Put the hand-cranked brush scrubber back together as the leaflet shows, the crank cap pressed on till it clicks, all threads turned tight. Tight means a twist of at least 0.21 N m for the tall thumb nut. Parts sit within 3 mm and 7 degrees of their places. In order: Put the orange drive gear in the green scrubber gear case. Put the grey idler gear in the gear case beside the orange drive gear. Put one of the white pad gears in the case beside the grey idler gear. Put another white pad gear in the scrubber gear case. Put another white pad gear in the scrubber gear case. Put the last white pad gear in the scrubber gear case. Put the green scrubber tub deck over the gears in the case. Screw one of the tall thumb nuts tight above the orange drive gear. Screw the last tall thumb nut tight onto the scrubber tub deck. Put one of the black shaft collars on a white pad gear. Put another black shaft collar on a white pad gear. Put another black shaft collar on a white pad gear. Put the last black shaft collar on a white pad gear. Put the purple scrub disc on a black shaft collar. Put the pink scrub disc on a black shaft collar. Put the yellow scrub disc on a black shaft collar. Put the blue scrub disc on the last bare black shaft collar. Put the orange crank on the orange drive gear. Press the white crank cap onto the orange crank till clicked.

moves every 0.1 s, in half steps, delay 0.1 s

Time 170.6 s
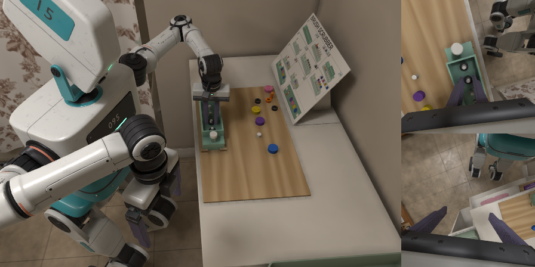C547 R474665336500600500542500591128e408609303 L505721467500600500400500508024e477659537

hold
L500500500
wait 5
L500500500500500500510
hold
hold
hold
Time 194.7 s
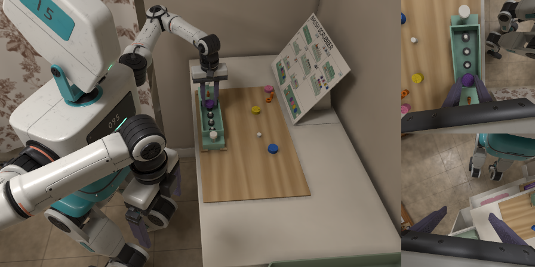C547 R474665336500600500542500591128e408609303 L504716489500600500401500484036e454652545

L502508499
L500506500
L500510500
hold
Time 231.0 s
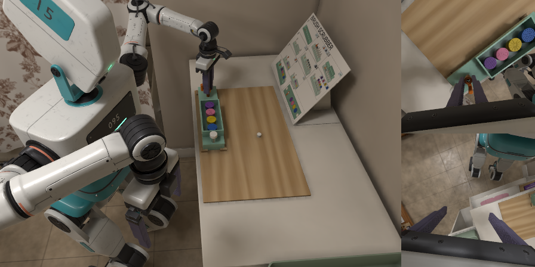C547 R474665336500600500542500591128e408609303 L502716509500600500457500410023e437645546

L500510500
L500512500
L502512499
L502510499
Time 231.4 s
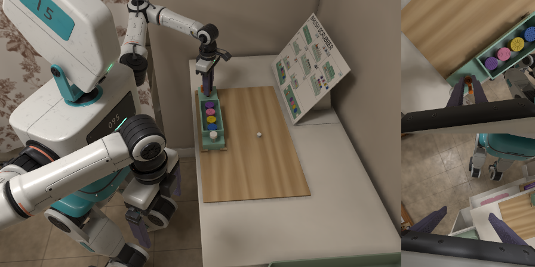C547 R474665336500600500542500591128e408609303 L502718509500600500457500410023e437645546

L500508500
hold
hold
hold
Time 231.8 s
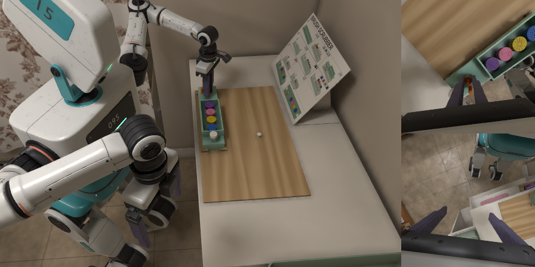C547 R474665336500600500542500591128e408609303 L502719509500600500457500410023e437644546

L500500500499486498500
L500500500500470497500e493504501
L500500500500464500500
L502500499500466500500
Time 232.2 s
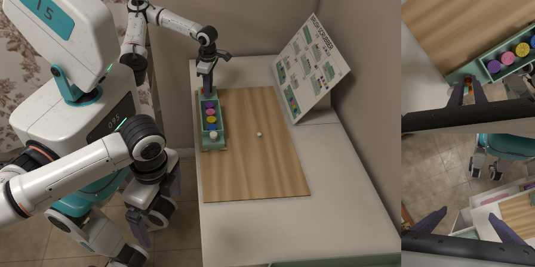C547 R474665336500600500542500591128e408609303 L502719509500600500473500404023e437645546

L502500499500466500500
L500500500500468500500
L500500500500480500500
hold
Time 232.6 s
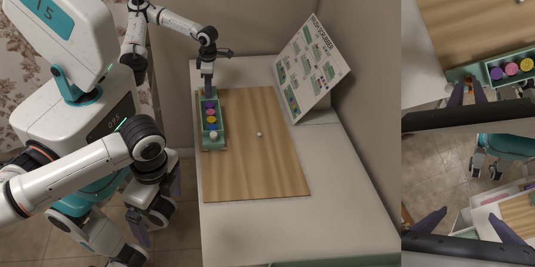C547 R474665336500600500542500591128e408609303 L502719509500600500495500400023e437644546

hold
L500500500500500500510
L500500500500500500509
hold
hold
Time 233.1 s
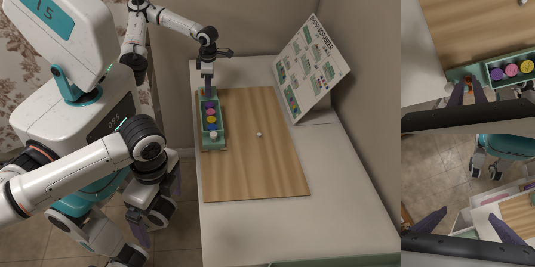C547 R474665336500600500542500591128e408609303 L502719509500600500495500400033e437644546

hold
hold
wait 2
L500478500
L500460500
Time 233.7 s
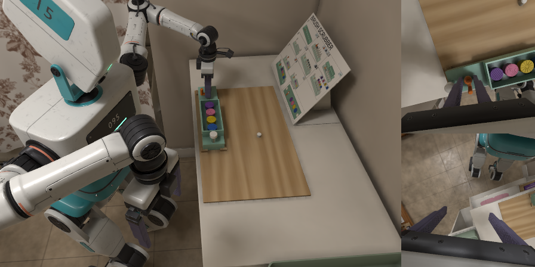C547 R474665336500600500542500591128e408609303 L502717509500600500495500400032e437644546

L502464499
L506478495
L523490478
L542498456
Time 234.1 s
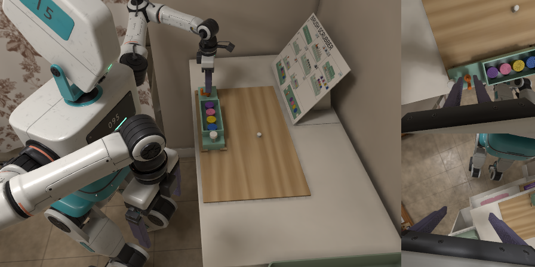C547 R474665336500600500542500591128e408609303 L504712507500600500495500400032e440644546

L566500433e610534495
L584500414e636550483
L594500403499498498500
L594502401
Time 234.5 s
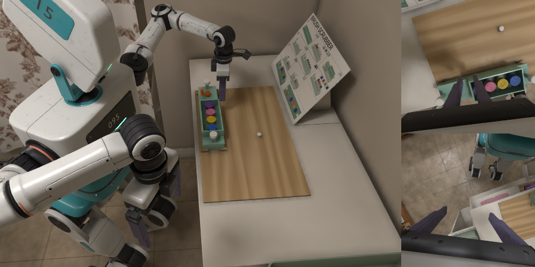C547 R474665336500600500542500591128e408609303 L521712490500600500496500400032e468654541

L594504401
L594510401
L594526403e603544408
L586542413502498499500e580530415
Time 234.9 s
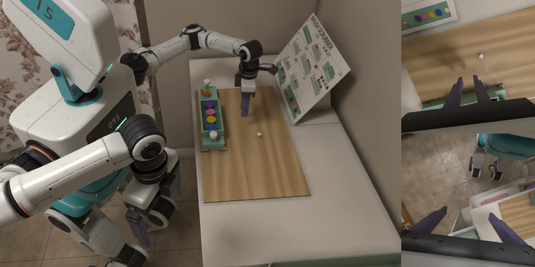C547 R474665336500600500542500591128e408609303 L541715468499600500496500400032e494666523

L564542434e553520436
L541532459e529516460
L521518482
L507510496
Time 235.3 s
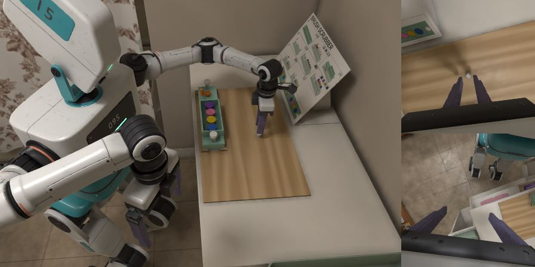C547 R474665336500600500542500591128e408609303 L551721458499600500497500400032e503670512

L501506502
L500504500
L500502500
hold
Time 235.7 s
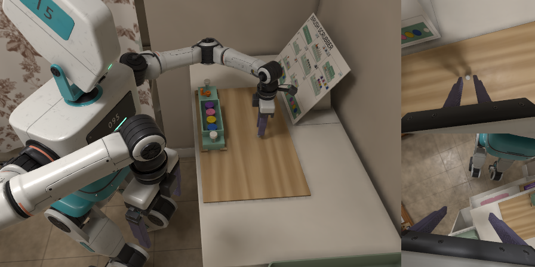C547 R474665336500600500542500591128e408609303 L551722458500600500497500400032e502670512

hold
L498506501
L498514501500502500500
L498524501
L500532500
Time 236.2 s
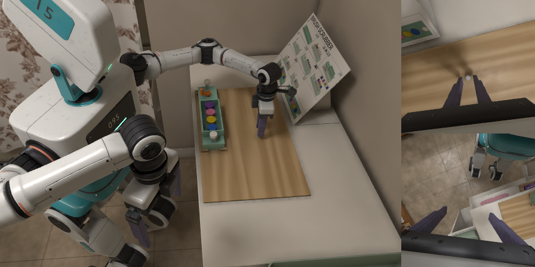C547 R474665336500600500542500591128e408609303 L551725458500600500496500400032e502670513

L500528500
L500518500499500498468
L500508500
L500504500
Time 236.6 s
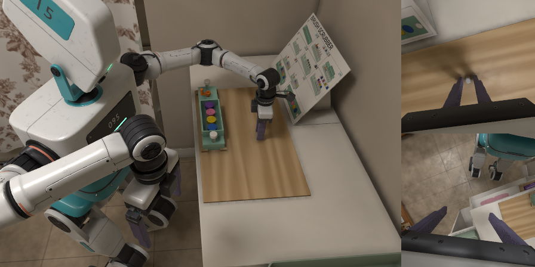C547 R474665336500600500542500591128e408609303 L551730458501600500496500400032e501672514

hold
hold
hold
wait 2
L489476512
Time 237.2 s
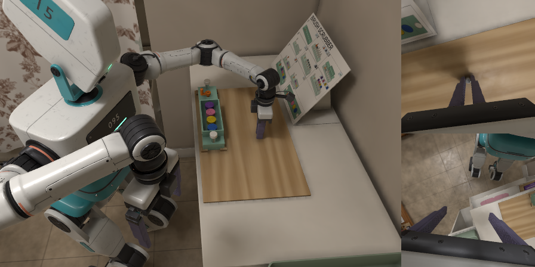C547 R474665336500600500542500591128e408609303 L551730458501600500496500400016e501672514

L475450527501500502500
L454424548
L436414566
L422436581
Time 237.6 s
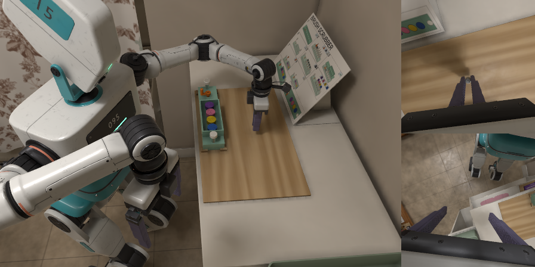C547 R474665336500600500542500591128e408609303 L544718465501600500496500400016e494666523

L417468587
L414490590
L414498587
L414500587
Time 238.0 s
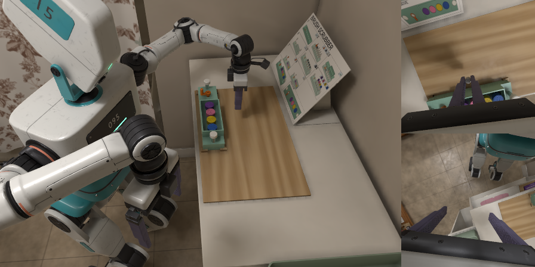C547 R474665336500600500542500591128e408609303 L526711485501600500496500400016e471655540

L414500587e365448540
L419500583
L426500574
L446500554
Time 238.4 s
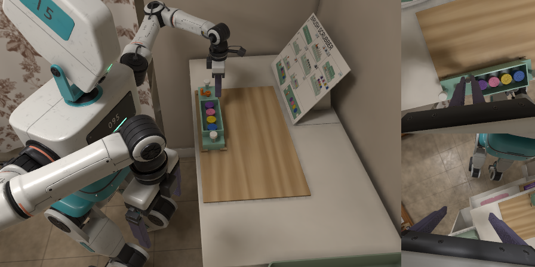C547 R474665336500600500542500591128e408609303 L508711503501600500496500400016e443645546

L468502533
L487510516
L497516505
hold
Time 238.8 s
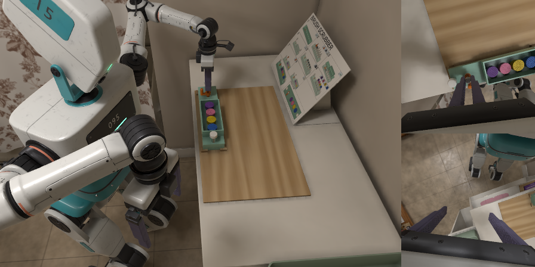C547 R474665336500600500542500591128e408609303 L502713510500600500496500400016e436643545

hold
L500500500
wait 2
L500504500
L502508499
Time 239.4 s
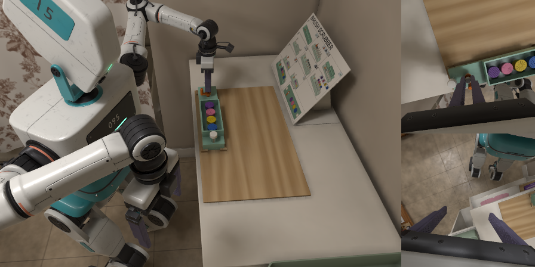C547 R474665336500600500542500591128e408609303 L502713510500600500496500400016e436643545

L500510500
L500510500
L500508500
L499508498
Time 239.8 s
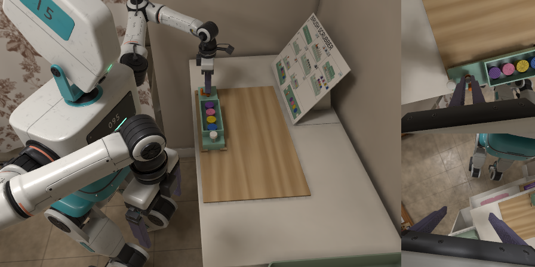C547 R474665336500600500542500591128e408609303 L502716510500600500496500400016e437643545

L500510500
L500510500
L500514500498500501500
L500516500
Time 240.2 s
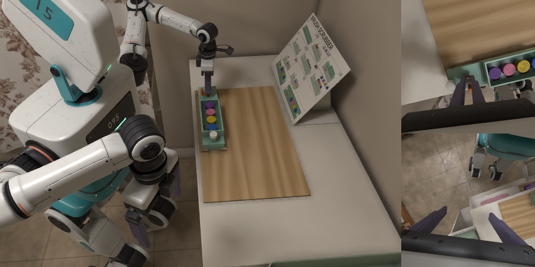C547 R474665336500600500542500591128e408609303 L502716509500600500496500400016e437643545

hold
hold
hold
L500506500
L500502500
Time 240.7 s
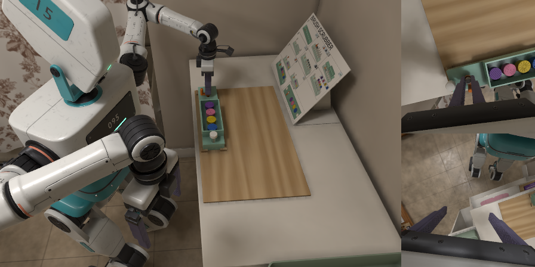C547 R474665336500600500542500591128e408609303 L502717509500600500496500400016e437643545

L500500500
hold
hold
L500500500500500500510
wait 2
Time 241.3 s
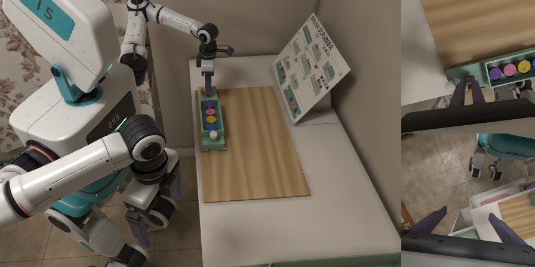C547 R474665336500600500542500591128e408609303 L502717509500600500496500400016e437643545

hold
hold
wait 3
L500478500e498508501
L499450498500500500534
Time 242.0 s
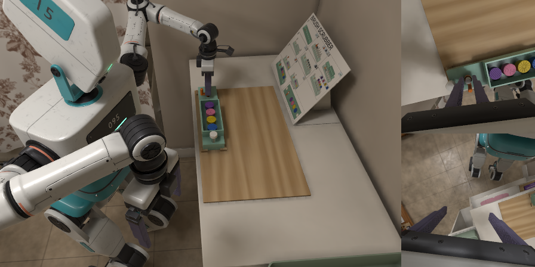C547 R474665336500600500542500591128e408609303 L502717509500600500496500400026e437643545

L488420492
L477400486
L472400482
L473416484e491468492
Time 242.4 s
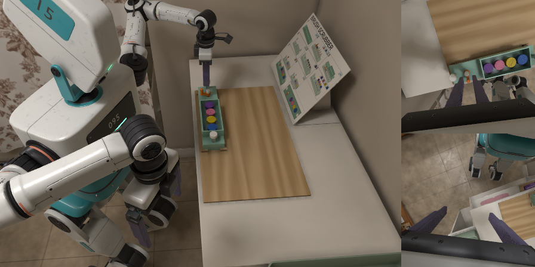C547 R474665336500600500542500591128e408609303 L499698507501600500496500400040e435643545

L484452490e489462491
hold
hold
L500502500
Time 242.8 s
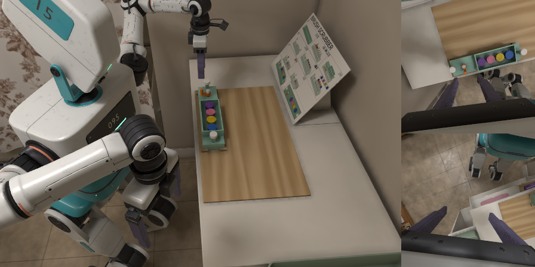C547 R474665336500600500542500591128e408609303 L496689506500600500496500400060e434638544

hold
hold
hold
hold
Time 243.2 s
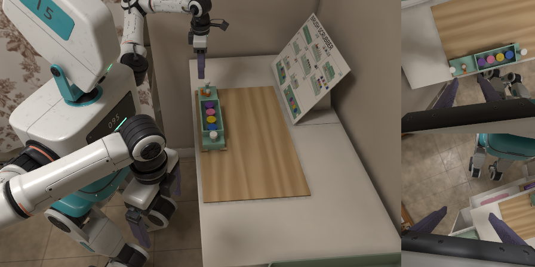C547 R474665336500600500542500591128e408609303 L496689506500600500496500400060e434638544

hold
hold
hold
hold
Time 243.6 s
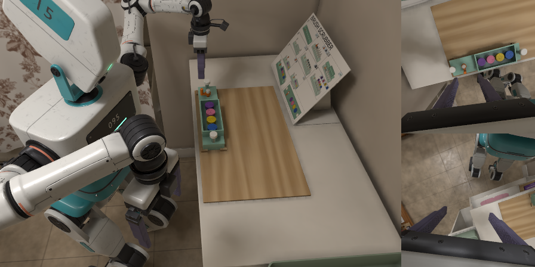C547 R474665336500600500542500591128e408609303 L496689506500600500496500400060e434638544

done
